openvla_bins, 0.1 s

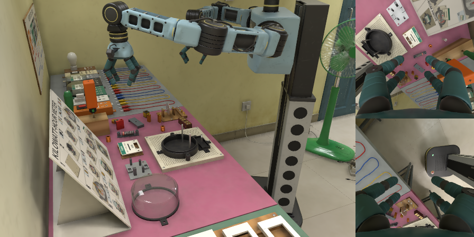R 83 -286 1529, 2 89 45, 97 9 -21, 60, tips 19 -38 120, 19 38 120, -19 38 120, -19 -38 120. L -189 -134 1044, 2 89 45, -98 -8 20, 41, tips 19 29 131, 19 -29 131, -19 -29 131, -19 29 131. Base. Camera 612, -1 -89 -45

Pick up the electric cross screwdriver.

128 128 128 128 128 128 137 128 128 128 128 128 128 128 128 128 128 128 128 128 128 128 128 128 128 95 128 128 128 128 128 128 128 128 128 128 128 128 144 141 118
